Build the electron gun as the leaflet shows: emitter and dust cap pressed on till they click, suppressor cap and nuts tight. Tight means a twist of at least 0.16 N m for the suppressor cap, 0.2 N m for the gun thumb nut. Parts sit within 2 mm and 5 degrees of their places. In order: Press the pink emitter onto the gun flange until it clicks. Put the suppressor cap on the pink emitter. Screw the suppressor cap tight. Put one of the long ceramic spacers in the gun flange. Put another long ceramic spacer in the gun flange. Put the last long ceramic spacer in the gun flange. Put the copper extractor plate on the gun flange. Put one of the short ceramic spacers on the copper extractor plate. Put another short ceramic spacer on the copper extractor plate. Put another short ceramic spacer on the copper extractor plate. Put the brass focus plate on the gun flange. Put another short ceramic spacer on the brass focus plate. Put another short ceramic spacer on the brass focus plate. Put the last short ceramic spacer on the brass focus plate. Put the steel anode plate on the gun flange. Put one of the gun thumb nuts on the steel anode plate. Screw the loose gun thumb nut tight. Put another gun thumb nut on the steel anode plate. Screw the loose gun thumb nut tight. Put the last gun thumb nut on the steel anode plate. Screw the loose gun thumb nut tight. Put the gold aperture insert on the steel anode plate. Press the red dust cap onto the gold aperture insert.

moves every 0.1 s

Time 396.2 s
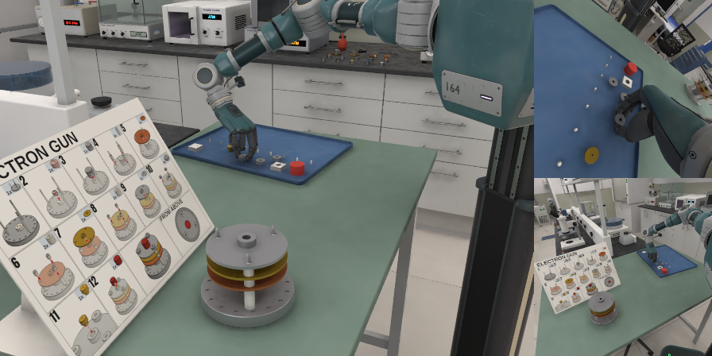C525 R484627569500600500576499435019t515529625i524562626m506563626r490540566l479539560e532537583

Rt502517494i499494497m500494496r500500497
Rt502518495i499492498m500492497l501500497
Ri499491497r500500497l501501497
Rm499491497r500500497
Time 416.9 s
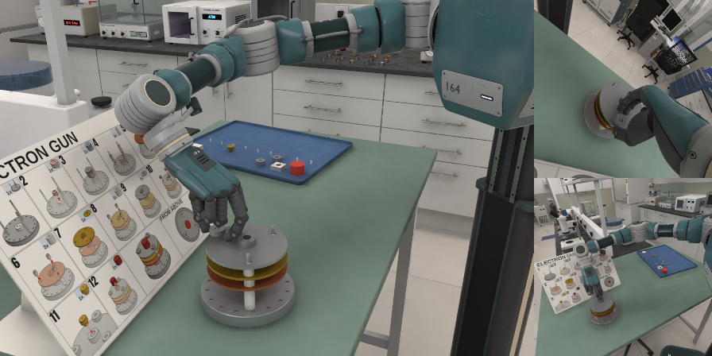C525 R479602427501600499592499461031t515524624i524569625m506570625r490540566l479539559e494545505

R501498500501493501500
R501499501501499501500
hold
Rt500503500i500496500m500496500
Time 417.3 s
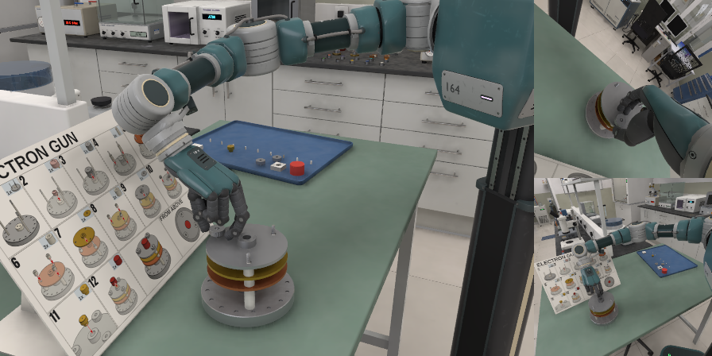C525 R479602428501600500593499463031t515524624i524569625m506570625r490540566l479539559e494545503

R501500499500501501500t500504500
R501500500500502501500i500495500m500496500
R501499500500503500500t500503500i500495500m500496500
R502499500500503500500t500503500i500495500m500496500
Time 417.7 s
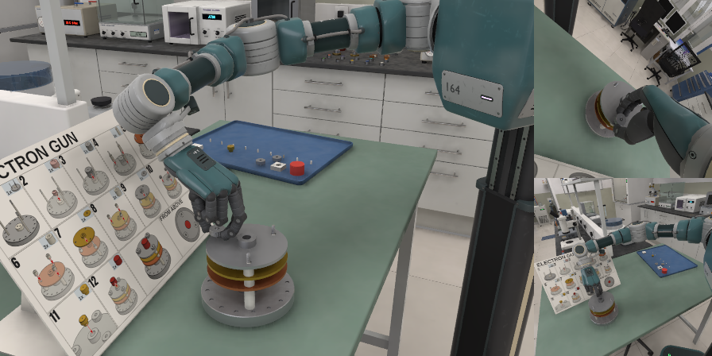C525 R478602428500600500592500460021t515528624i524563625m506564625r490540566l479539559e494545504

R502500499500504500500i500495500m500496500
R502500499500506500500t500498500i500495500m500495500
R502499500500512500500t500502500i499499500m500499500
R501499500500522500500t501509498i499497499m500498499r500501499l500501499
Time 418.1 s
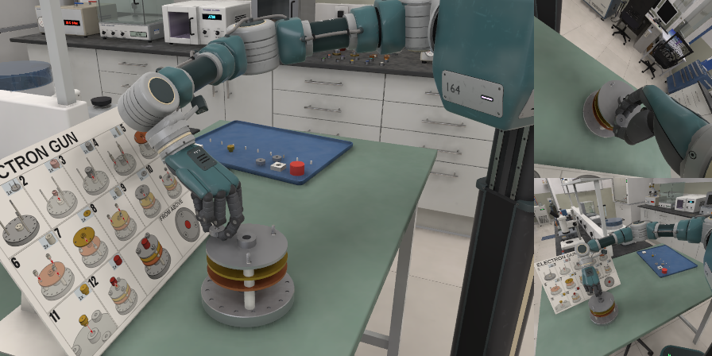C525 R479602427500600500585500447019t515527624i524560626m506562626r490540566l479539559e494545507

R500499500500537500500t502517496i498495498m500496498r500500497l501500497e499496535
R500499500500548500500t502518495i499493497m500493497
R501499500500551500500t502517495i498491497m500492497r500500497l501500497e503488542
R502498499499548500500i498489496m500491496r500500497l500500497e502470530
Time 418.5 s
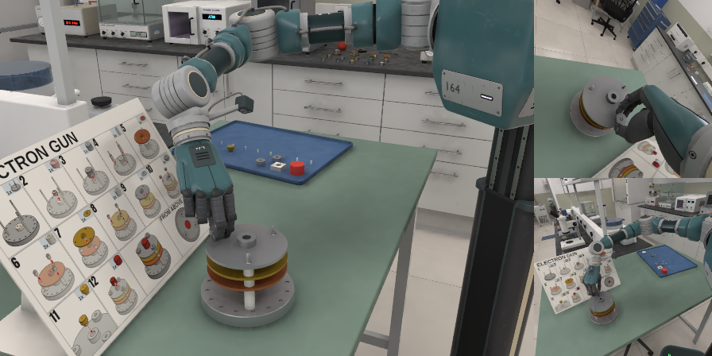C525 R479602428500600501531501405016t515531624i524561625m506562625r490540562l479539556e494542524

R502498498499539500500i498490497
R502498499500531500500r500500497l500500498e502458503
R502498499500527500500r500500497l500501498
R503498499500526500500t503515496i498492497m499492497e503462491
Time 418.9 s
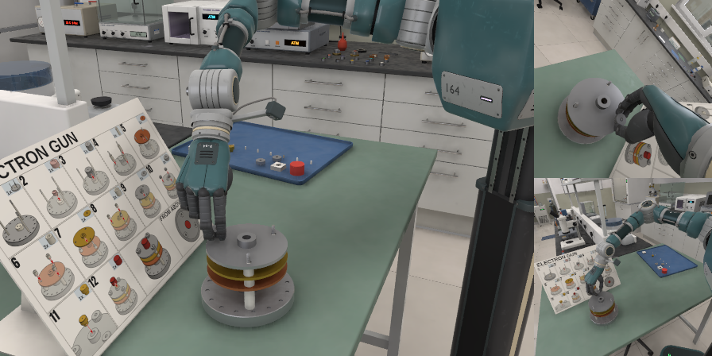C525 R478602428500600500484500401016t514530624i524560625m507562625r491540559l479540553e495524527

R503498499500526500500t503513497i499494498m499494498r500501498l500501498
R503499499500525500500t503514496i499493497m499492497
R503499500500525499500t504516495i499492497r499501499l500501499e500496494
R503499500501528499500t504517495i498491497m500491496r499501499
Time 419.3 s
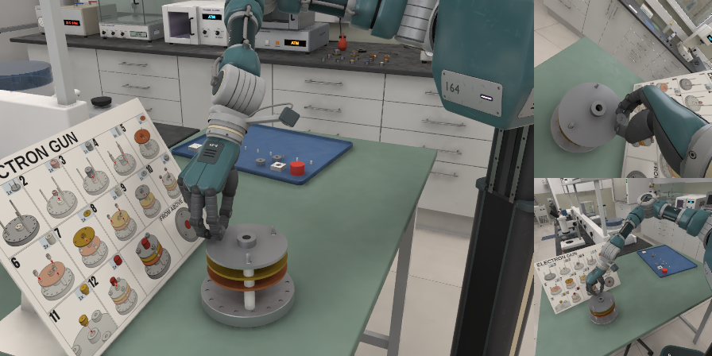C525 R478602428501600500448500415016t514531624i525560625m505562625r490541557l479541552e496516523

R503499499501536500500t504516495l500501499
R503500499501545500500r500501499l500501499e496510479
R503500499501550500500e497505466
R503500499501553500500
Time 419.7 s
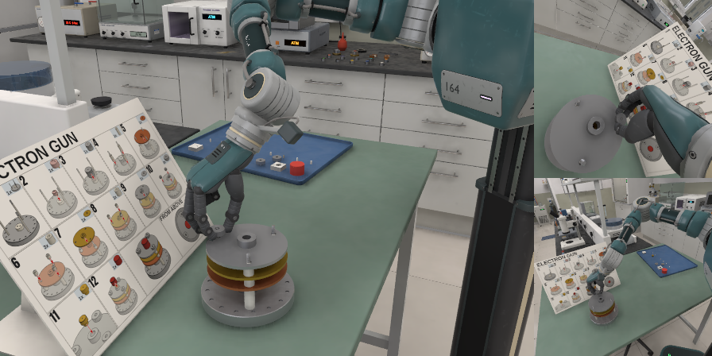C525 R478602428500600499406500466016t514531624i524560625m506563625r490542556l478542551e494519515

R503500499501554499500m500490496r500501499e500508455
R503500500502554499500
R503500500502554499500e505512454
R503501500502554499500
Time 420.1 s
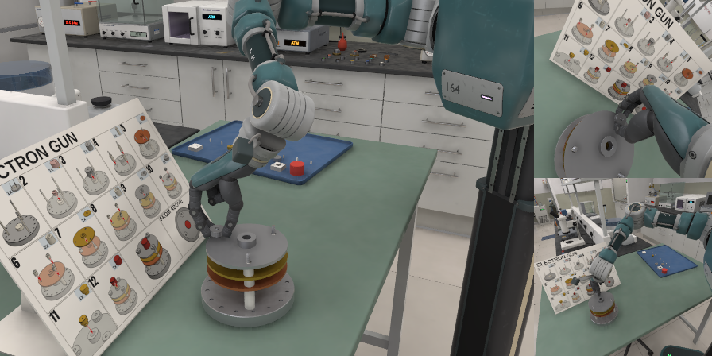C525 R478602428499600499410500545016t515531624i524561626m506562625r490543556l478542551e495523496

R504501500502553499500e508516461
R504501500501551499500
R504501500501534499500
hold
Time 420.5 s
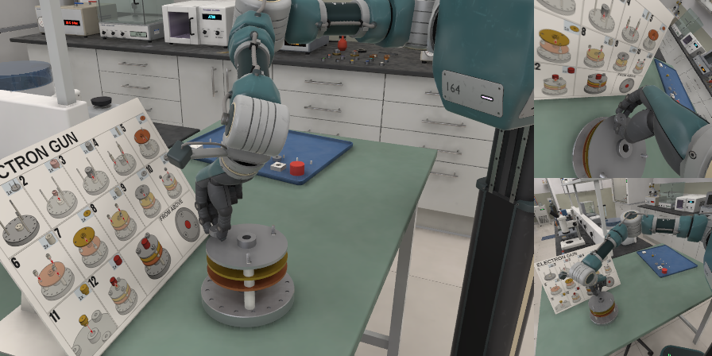C525 R478602428499600499451500587016t516531624i524561626m506562625r490543556l478542550e498529484

hold
Rt502512496i498492497m500493497
R504500499501498498500t500505499i499497499m500497499
Rt499500500i500501500m500501500
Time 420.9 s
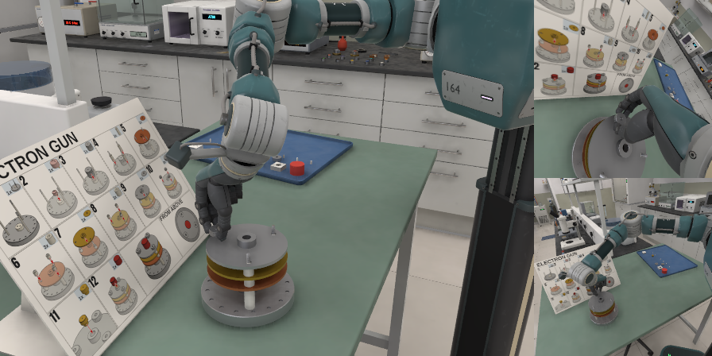C525 R478602428499600500450500586017t516530624i524562626m506562625r490543556l478542550e498529484

R504500499500497499500t499499500i500501500m500501500
R504501499500496499500t500498500i500501500m500502500
R503501500500495499500t500497500i500501500m500502500
R503501500500490499500t500495500i499505500m500505500r500500501l500500501
